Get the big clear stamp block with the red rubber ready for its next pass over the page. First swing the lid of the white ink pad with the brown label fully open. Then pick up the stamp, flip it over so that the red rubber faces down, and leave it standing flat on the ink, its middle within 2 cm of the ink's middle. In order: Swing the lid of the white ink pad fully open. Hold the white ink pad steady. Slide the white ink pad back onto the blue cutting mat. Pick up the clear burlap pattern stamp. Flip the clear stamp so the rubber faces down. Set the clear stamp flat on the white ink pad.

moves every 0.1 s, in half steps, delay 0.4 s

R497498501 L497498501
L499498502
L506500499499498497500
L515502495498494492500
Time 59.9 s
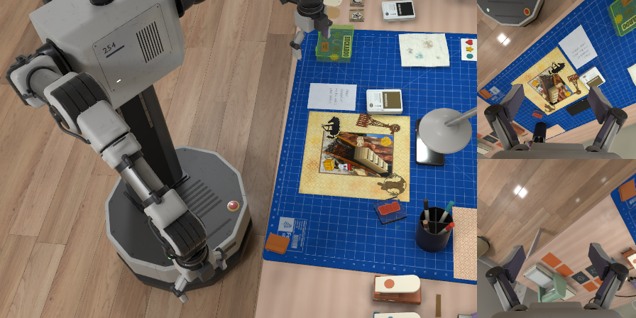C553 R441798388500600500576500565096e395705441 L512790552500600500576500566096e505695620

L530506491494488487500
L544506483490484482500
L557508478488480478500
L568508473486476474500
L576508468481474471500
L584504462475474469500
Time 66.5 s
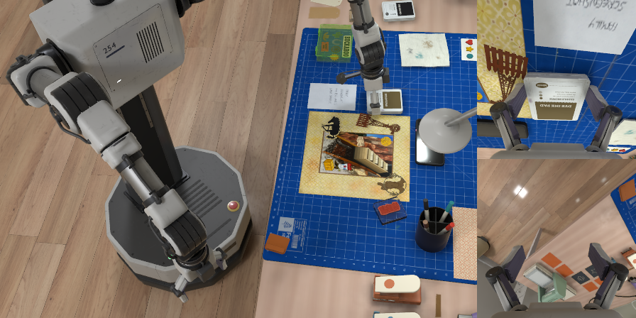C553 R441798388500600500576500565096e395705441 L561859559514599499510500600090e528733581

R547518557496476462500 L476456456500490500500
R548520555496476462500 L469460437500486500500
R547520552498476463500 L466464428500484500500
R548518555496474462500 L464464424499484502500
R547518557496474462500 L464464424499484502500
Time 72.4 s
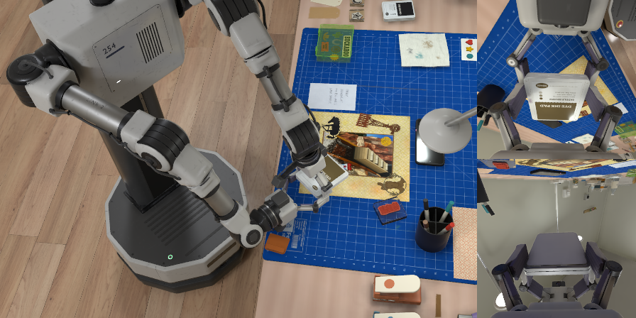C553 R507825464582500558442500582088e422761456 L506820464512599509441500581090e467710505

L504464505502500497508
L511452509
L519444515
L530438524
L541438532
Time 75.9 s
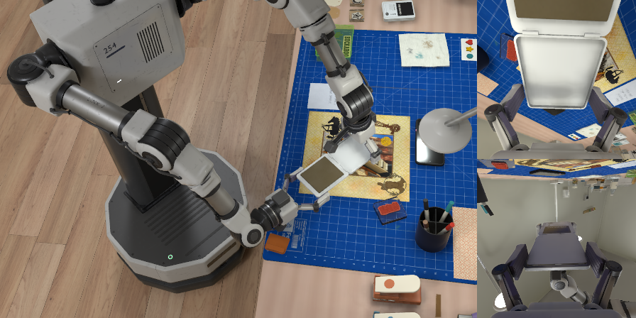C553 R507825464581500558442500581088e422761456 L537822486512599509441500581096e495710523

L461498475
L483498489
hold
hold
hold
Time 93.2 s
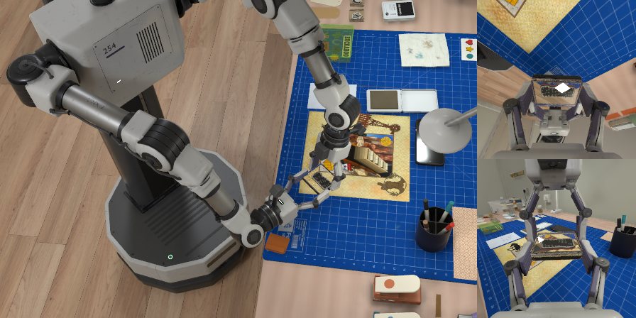C553 R507825464581500558558500419071e422761456 L513823468479597485558501419071e490712517

hold
hold
L508498510
L522498521500498500500
L537500536500490500500
L542502546500482500500
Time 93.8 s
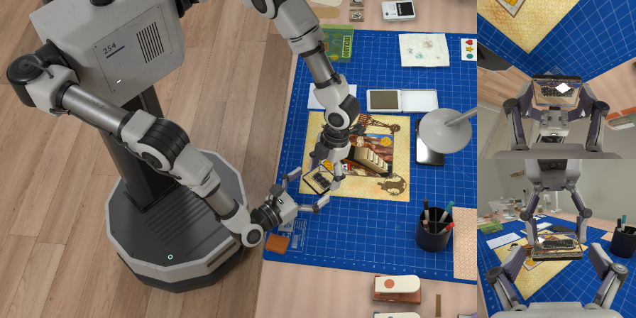C553 R507825464581500558558500419096e422761456 L513823468479597485558500419071e490711517

L537506550500470500500
L528508549501464498500
L522510547501458498500
L521508549501458498500
L521508549500456500500
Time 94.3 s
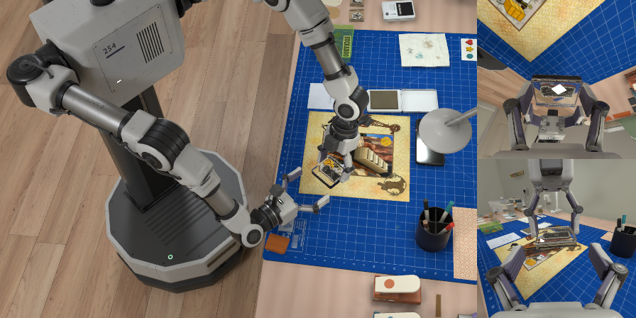C553 R507825464581500558558500419096e422761456 L520824475480596483565500424071e495711522

L522508547500456500500
L522510547500456500500
L522510547501458498500
L521510549503458499500
L522508547502458501500
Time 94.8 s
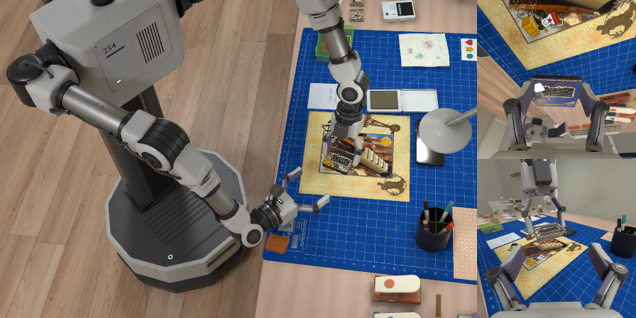C553 R507825464581500558558500419096e422761456 L527827487487596477587500451071e503709532

L522508547500458500500
L522510547501456498500
L522510547501456498500
L522510547500456500500
L522508547500458500500
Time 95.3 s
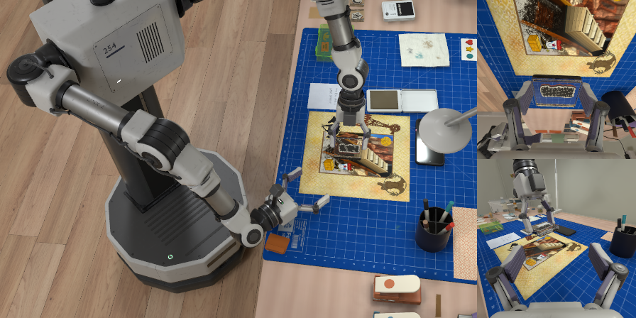C553 R507825464581500558558500419096e422761456 L533830498496596474599501485071e509708542

L522508550501458498500
L522508547503458499500
L520508546500458500500
L520508546500458500500
L519508548501458498500
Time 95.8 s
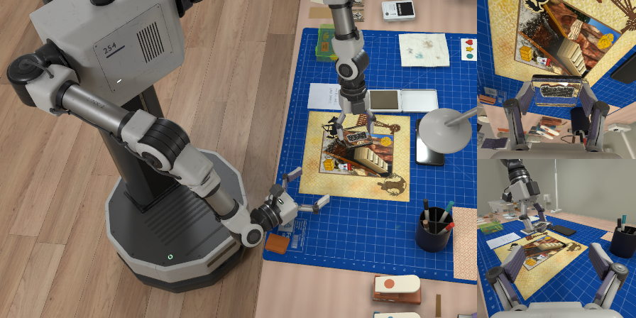C553 R507825464581500558558500419096e422761456 L539833510505596474598500521071e515709553

L519508551503458499500
L519508551501456498500
L518510552501456498500
L519510551501456498500
L519510551500456500500
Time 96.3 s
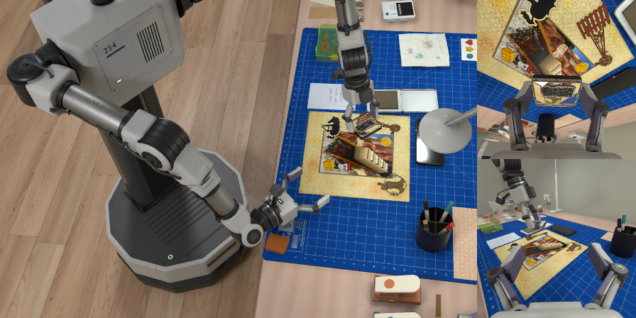C553 R507825464581500558558500419096e422761456 L545835521514597478585500553071e519712563

L521510549500456500500
L521510549501456498500
L521510549501456498500
L518508550501456498500
L518508550500458500500
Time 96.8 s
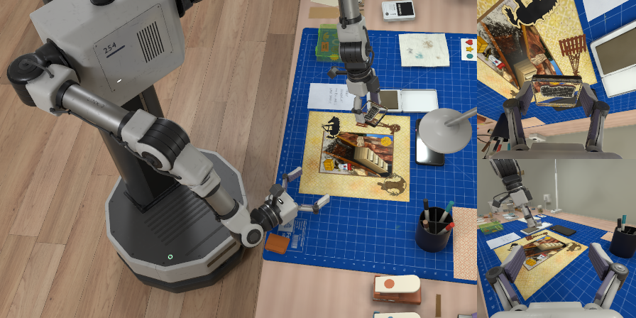C553 R507825464581500558558500419096e422761456 L551838533520597484560501580071e523715573

L519510551500458500500
L521516552500462500500
L525528557501470498500
L527540558503482499500
L522540550
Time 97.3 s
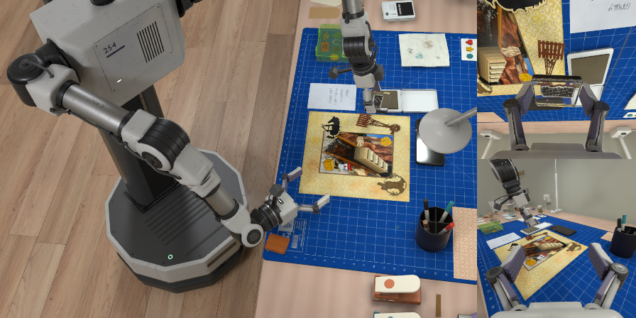C553 R507825464581500558558500419096e422761456 L557841545525597492527501596071e525718582

L514530538
L506514520
L501504510
hold
hold
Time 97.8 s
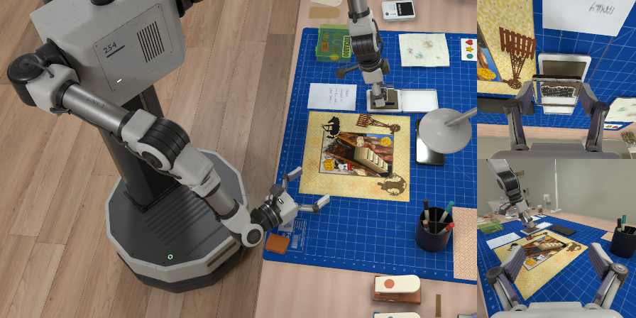C553 R507825464581500558558500419096e422761456 L563849558525597498510500600071e527726588

hold
hold
hold
L494496498
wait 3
L496502502498500499500
